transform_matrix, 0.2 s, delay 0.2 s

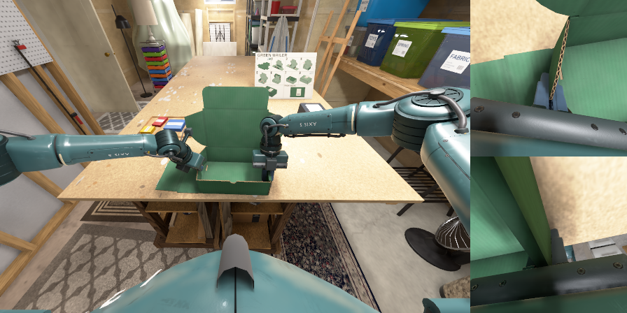R 456 -112 19, -31 1 -95, -3 -100 1, 10. L 533 142 19, 40 -21 -89, -42 -91 3, 3. Base. Head 0 43. Camera 109 0 471, 73 0 -68, 0 -100 0
right matrix: 0.950 -0.034 -0.311 0.456 -0.034 -0.999 0.005 -0.112 -0.311 0.005 -0.950 0.019; gripper: 0.010
left matrix: 0.814 -0.417 0.404 0.533 -0.361 -0.909 -0.211 0.142 0.455 0.026 -0.890 0.019; gripper: 0.003
base: 0.000 0.000 0.000
head: 0.001 0.749

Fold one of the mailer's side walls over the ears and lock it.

right matrix: 0.936 -0.032 -0.350 0.453 -0.032 -0.999 0.007 -0.114 -0.350 0.005 -0.937 -0.001; gripper: 0.008
left matrix: 0.812 -0.420 0.404 0.533 -0.378 -0.907 -0.185 0.144 0.444 -0.003 -0.896 0.008; gripper: 0.000
